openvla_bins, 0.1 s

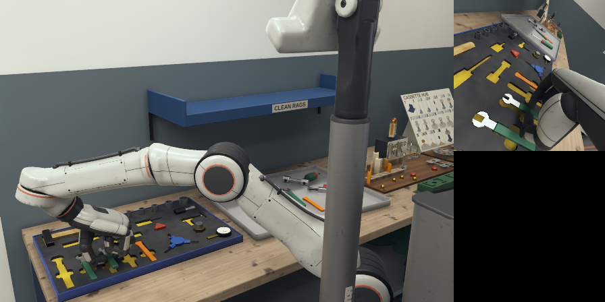R -298 288 1091, 3 94 33, 85 -20 49, 2, tips 24 50 154, 26 82 156, 9 64 89, -14 60 80, -31 59 73. Base. Camera 1436, -1 -96 -29

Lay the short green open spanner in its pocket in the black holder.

128 128 128 128 128 128 0 128 128 128 128 128 128 128 128 128 128 128 128 128 128 128 128 128 128
